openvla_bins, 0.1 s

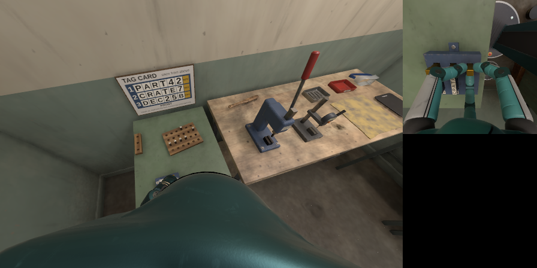R -127 289 675, 7 52 85, -22 84 -50, 13, tips 0 -15 152, 14 8 152, -12 7 151. Base. Camera 787, 0 -54 -84

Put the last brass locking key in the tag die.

128 128 128 128 128 128 27 128 128 128 128 129 128 127 129 128 128 128 128
